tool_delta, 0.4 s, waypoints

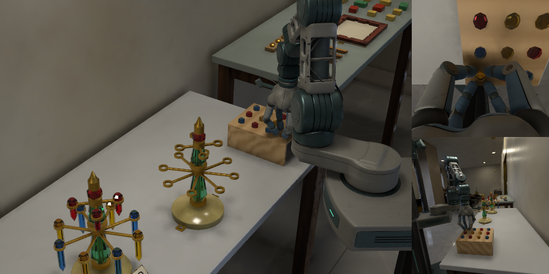R 260 1032 1700, 0 100 0, 98 0 20, 27, tips 0 -23 158, 23 0 157, 0 23 157, -23 0 158. Base. Camera 1142, 1 53 85, 100 -2 0

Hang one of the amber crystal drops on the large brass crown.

R500500510500500500478t500503499i492500500m500498500r504500500
